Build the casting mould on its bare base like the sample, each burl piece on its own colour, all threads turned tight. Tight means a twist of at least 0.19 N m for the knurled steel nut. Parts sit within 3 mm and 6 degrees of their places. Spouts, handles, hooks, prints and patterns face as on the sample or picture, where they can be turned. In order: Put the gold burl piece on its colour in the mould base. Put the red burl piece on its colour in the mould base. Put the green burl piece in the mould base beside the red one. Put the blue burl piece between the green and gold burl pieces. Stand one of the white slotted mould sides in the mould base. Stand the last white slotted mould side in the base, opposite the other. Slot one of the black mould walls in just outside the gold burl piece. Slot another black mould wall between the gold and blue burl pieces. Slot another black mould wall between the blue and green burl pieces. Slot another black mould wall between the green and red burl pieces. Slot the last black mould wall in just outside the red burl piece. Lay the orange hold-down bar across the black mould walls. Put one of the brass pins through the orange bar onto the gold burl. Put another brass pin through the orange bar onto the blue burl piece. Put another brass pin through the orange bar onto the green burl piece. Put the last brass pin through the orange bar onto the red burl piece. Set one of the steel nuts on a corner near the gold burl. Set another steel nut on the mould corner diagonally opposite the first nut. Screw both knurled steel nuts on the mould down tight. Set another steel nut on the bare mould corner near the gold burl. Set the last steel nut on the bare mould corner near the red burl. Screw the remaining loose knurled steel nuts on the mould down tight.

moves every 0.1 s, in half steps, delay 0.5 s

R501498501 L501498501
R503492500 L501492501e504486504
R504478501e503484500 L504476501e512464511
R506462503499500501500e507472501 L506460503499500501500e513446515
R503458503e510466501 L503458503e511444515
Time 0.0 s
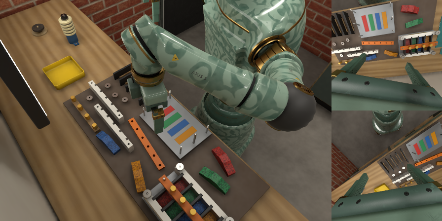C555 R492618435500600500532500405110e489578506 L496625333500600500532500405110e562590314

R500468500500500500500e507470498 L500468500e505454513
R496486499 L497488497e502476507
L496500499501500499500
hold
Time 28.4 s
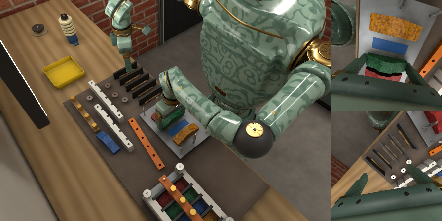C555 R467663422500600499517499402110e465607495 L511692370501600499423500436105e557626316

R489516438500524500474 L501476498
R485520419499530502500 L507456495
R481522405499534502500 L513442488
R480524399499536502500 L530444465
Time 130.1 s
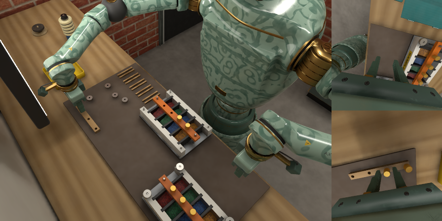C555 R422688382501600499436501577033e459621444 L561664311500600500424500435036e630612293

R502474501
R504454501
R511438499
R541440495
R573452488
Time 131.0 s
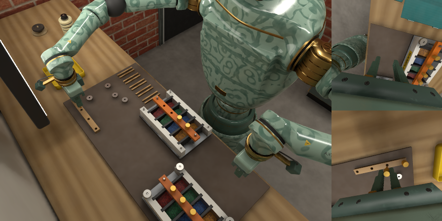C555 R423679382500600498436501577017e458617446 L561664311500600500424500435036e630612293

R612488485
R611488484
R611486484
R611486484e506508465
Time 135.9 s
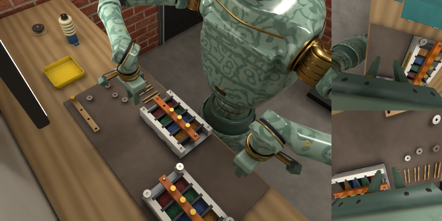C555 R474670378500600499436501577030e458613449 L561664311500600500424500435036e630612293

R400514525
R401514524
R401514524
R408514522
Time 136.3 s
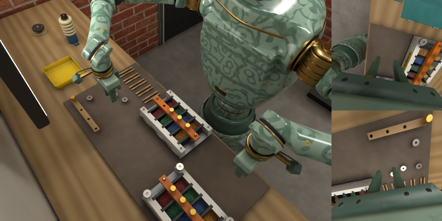C555 R452673383500600499436501577030e457613456 L561664311500600500424500435036e630612293

R421512519
R439508514
R462504507
R482502503
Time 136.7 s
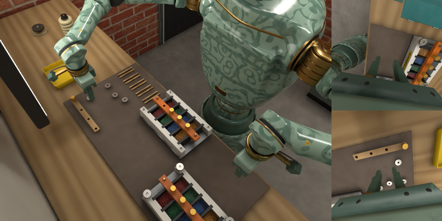C555 R430677388501600499436501577030e457615457 L561664311500600500424500435036e630612293

R493500502
hold
R501498498
R501498498
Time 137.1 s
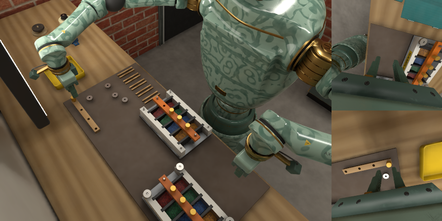C555 R414679392501600499436502577030e457616452 L561664311500600500424500435036e630612293

R501504498500500500503
R500512500
R500522500
R500530500
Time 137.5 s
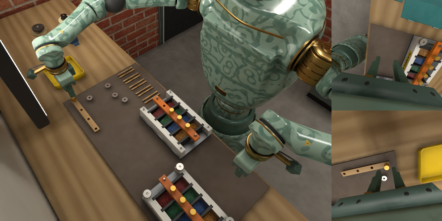C555 R413679393500600499436501577030e457617451 L561664311500600500424500435036e630612293

R500532500
R502528501
R502516501
R502506501
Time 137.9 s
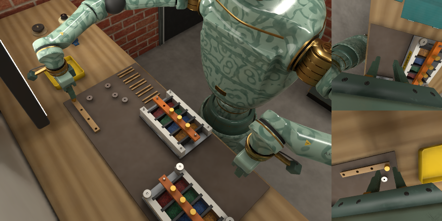C555 R413681392500600499436501577033e457618450 L561664311500600500424500435036e630612293

hold
hold
R500498500500502500480
hold
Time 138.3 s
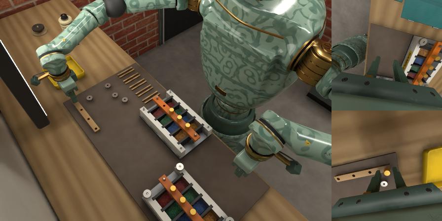C555 R413688392500600499436501577033e458621449 L561664311500600500424500435036e630612293

R502500501500500500500
R502500501
R502494501500500500495
R502482501
R502464501
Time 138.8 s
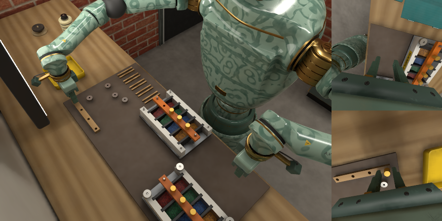C555 R413688392500600499436501577017e458621449 L561664311500600500424500435036e630612293

R506444500
R527436496
R557446491
R585464486
R604478483
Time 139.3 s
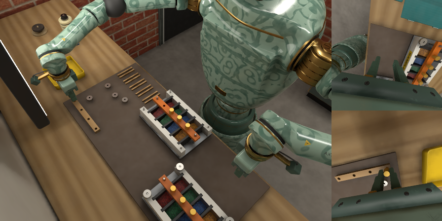C555 R413686392500600499436501577017e458621449 L561664311500600500424500435036e630612293

R611486481
R612490482500500497500
R612490482
R612488482
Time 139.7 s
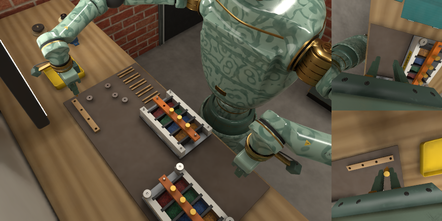C555 R421674391499600499436501577017e457614454 L561664311500600500424500435036e630612293

R613488481
R613488481
R613488481500500497500
R612490482
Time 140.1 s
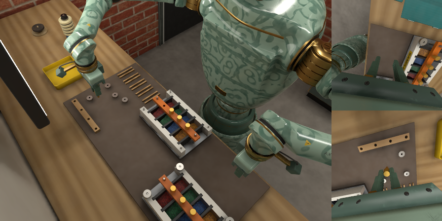C555 R444671387499600499436501577017e457612460 L561664311500600500424500435036e630612293

R612490482
R612490482
R605490482
R590494484
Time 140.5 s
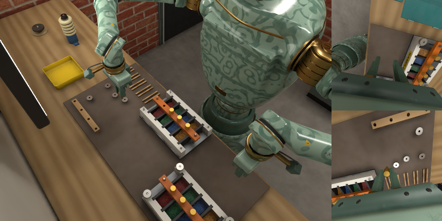C555 R467669384500600499436501577017e457612457 L561664311500600500424500435036e630612293

R568500487
R545508494
R524512497
R510512501
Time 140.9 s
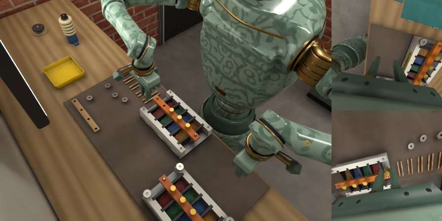C555 R490667380500600499436501577017e458612448 L561664311500600500424500435036e630612293

R503508500
hold
hold
hold
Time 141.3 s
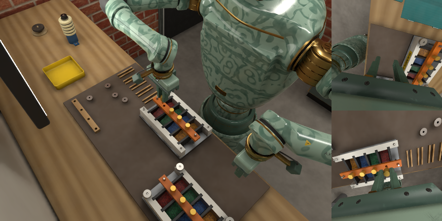C555 R503668378501600499436501577017e460613438 L561664311500600500424500435036e630612293

R500504503
R500510503
R500514503
R502516501
R502518501
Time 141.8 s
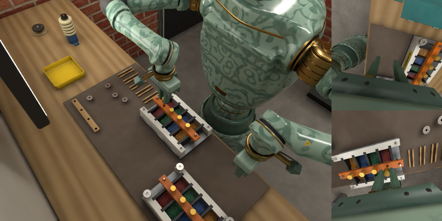C555 R504669378501600499436502577017e460614437 L561664311500600500424500435036e630612293

R502518501
R500516500
R500514500
R502508501
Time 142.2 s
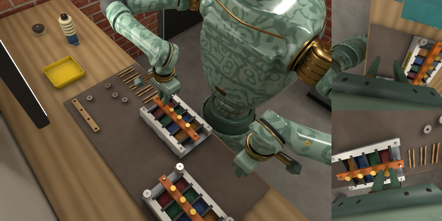C555 R504672378501600499436501577017e460615437 L561664311500600500424500435036e630612293

R502502501
hold
hold
R500500500500500500513
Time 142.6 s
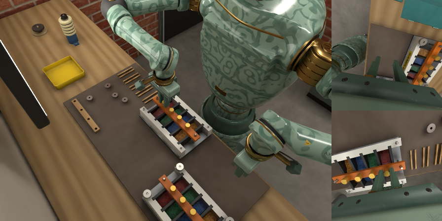C555 R504675378501600499436502577017e460618437 L561664311500600500424500435036e630612293

hold
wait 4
R502500501
hold
R502494501
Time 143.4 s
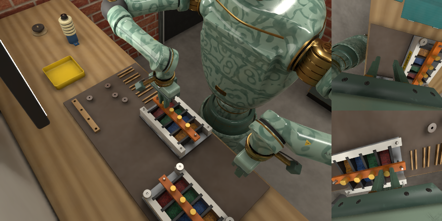C555 R504676378501600499436501577017e460618437 L561664311500600500424500435036e630612293

R500482500
R497464503
R490446505500502500500
R470456514500512500500
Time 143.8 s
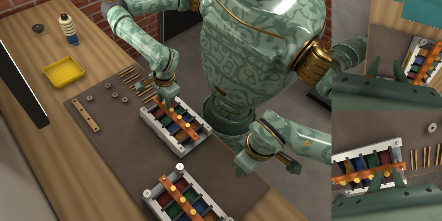C555 R504676378501600499436501577030e460619437 L561664311500600500424500435036e630612293

R440490528500524500500
R417522539500532500500
R407540542500534500500
R408544540502534501500
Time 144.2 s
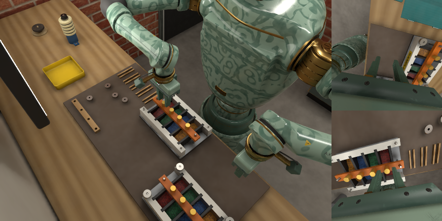C555 R503671378501600499436501577030e460616438 L561664310500600500424500435036e630612293

R410546541502534501500
R415542538502532501500
R425536533502528501500
R444528526502522501500
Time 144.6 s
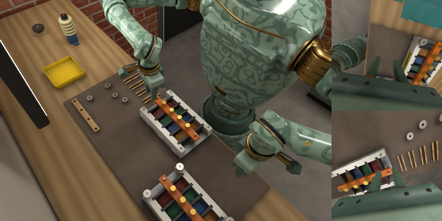C555 R490670384501600498451502587030e458615448 L561664311500600500424500435036e630612293

R462518517499514502500
R479510509499508502500
hold
hold
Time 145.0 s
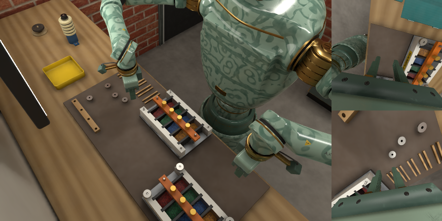C555 R470680392501600499474501597030e457620463 L561664311500600500424500435036e630612293

hold
R502498501
R502500501500500500508
R500508500
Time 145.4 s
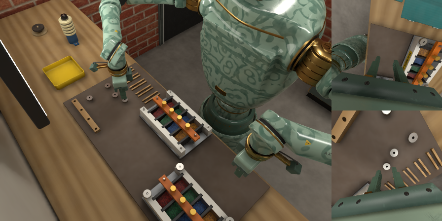C555 R463684395500600499483501599030e457622468 L561664311500600500424500435036e630612293

R500520500
R502534501
R502544501
R502538501
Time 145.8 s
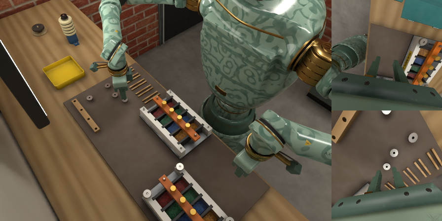C555 R463684395500600499483501599032e457622468 L561664311500600500424500435036e630612293

R502526501
R500512500
hold
hold
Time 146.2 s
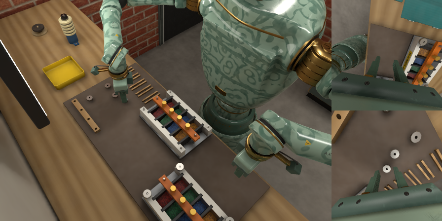C555 R463689395500600499483501599038e457624468 L561664311500600500424500435036e630612293

hold
R502498501500500500480
hold
hold
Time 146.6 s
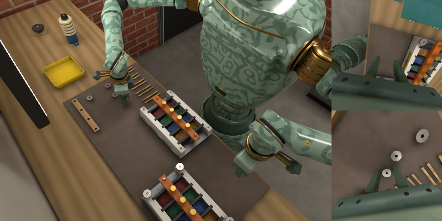C555 R463694395500600499483501599038e457627467 L561664311500600500424500435036e630612293

hold
R500494500
R500484500500500500494
R500466500
R503446500
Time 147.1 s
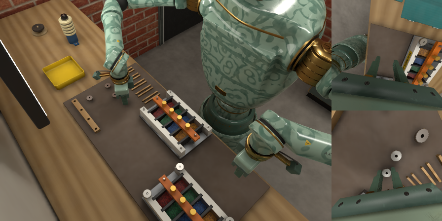C555 R463694395500600499483501599024e457627467 L561664311500600500424500435036e630612293

R512436489
R530438468
R548450446
R563468432
R569478425
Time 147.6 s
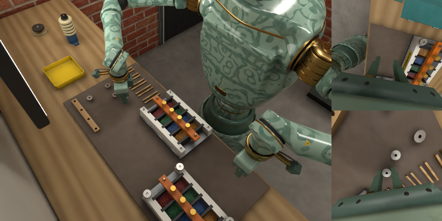C555 R463691395500600499483501599024e457625468 L561664311500600500424500435036e630612293

R573482423
R573482423
R572482422
R572482422
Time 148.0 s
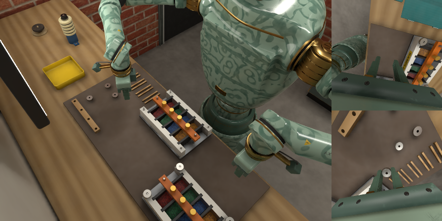C555 R469678389500600499483501599024e457620461 L561664311500600500424500435036e630612293

R573482423
R573482423
R572480422
R570482423
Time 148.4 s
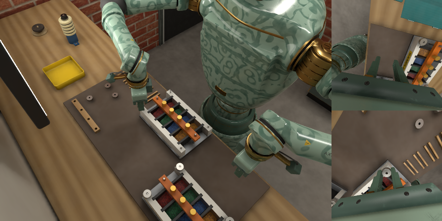C555 R484674373500600500483500599024e459619441 L561664311501600500424500435036e630612293

R569482425
R561494434
R548516449
R529530469
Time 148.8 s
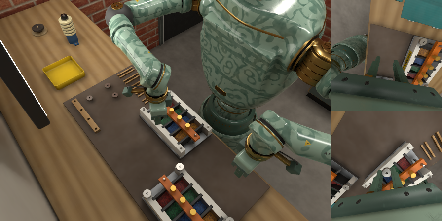C555 R500670356501600500483500599024e468618422 L561664311501600500424500435036e630612293

R512530486
R503522497
R500512500500498500500
R499506502
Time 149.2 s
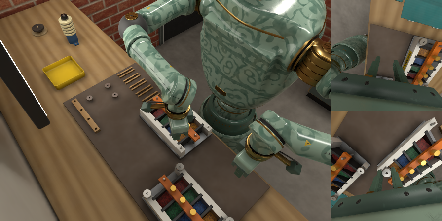C555 R515667340501600500483500599024e481615405 L561664310500600500424500435036e630612293

hold
hold
hold
hold
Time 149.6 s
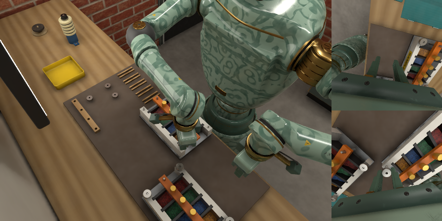C555 R519673336501600500483501599024e485619401 L561664311500600500424500435036e630612293

hold
R500498503
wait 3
R500506500
R503512500
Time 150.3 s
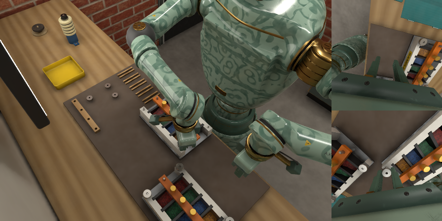C555 R519674336501600500482500598024e485620401 L561664310500600500424500435036e630612293

R503514500
R500514500
R500514500
R502514501
hold
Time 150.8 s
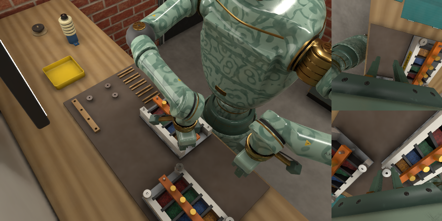C555 R519675336501600500483500598024e485620401 L561664311500600500424500435036e630612293

hold
R502502501500500500513
hold
hold
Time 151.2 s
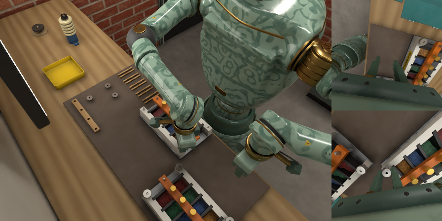C555 R519678336501600500482500598024e485622401 L561664311500600500424500435036e630612293

hold
R502496501
R502486501
R499472502
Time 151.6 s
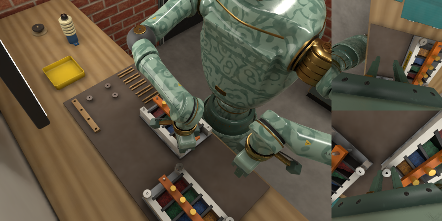C555 R519679336501600500483500598029e485622401 L561664311500600500424500435036e630612293

R496452505500498500500
R491438511500490500500
R469450534500462500500
R442474559500434500500
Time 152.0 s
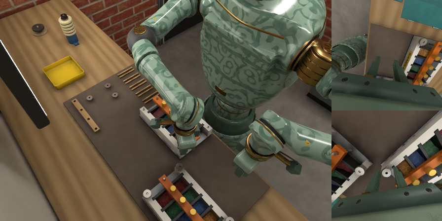C555 R519679336501600500483500598037e485623401 L561664311500600500424500435036e630612293

R425496576500416500500
R421510580500410500500
R420516582501408498500
R420516582503408500500
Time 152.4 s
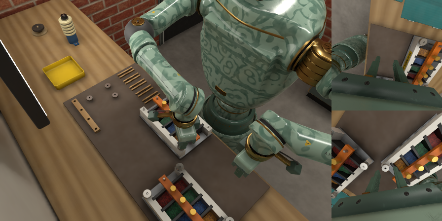C555 R517669338501600500476501597037e484617402 L561664310500600500424500435036e630612293

R420514582502408501500e456494592
R420514582500406500500
R420516582500406500500
R421516580502408501500
